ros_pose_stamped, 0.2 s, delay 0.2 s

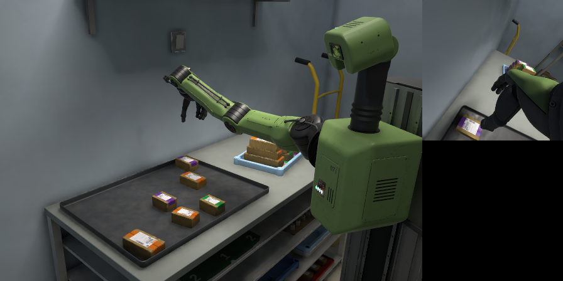R 264 -796 995, 11 -15 -98, -86 -51 -2, 70, tips 15 4 124, 21 90 125, 4 89 125, -12 90 122. Base. Camera 621 673 1438, -27 -90 -34, -96 29 2
pose: {position: {x: 0.2642, y: -0.7961, z: 0.9945}, orientation: {x: 0.863, y: -0.496, z: 0.084, w: 0.039}}
gripper: {position: 0.0705}
thumb: {thumb_x: 0.0148, thumb_y: 0.0040, thumb_z: 0.1244}
index: {index_x: 0.0209, index_y: 0.0895, index_z: 0.1254}
middle: {middle_x: 0.0043, middle_y: 0.0894, middle_z: 0.1254}
ring: {ring_x: -0.0123, ring_y: 0.0904, ring_z: 0.1216}
base: {forward: 0.0000, left: 0.0000, turn_left: 0.000}

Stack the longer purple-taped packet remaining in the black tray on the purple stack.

pose: {position: {x: 0.2621, y: -0.7960, z: 0.9955}, orientation: {x: 0.864, y: -0.496, z: 0.084, w: 0.038}}
gripper: {position: 0.0710}
thumb: {thumb_x: 0.0147, thumb_y: 0.0041, thumb_z: 0.1244}
index: {index_x: 0.0209, index_y: 0.0897, index_z: 0.1254}
middle: {middle_x: 0.0043, middle_y: 0.0896, middle_z: 0.1254}
ring: {ring_x: -0.0123, ring_y: 0.0905, ring_z: 0.1216}
base: {forward: 0.0174, left: 0.0001, turn_left: 0.015}
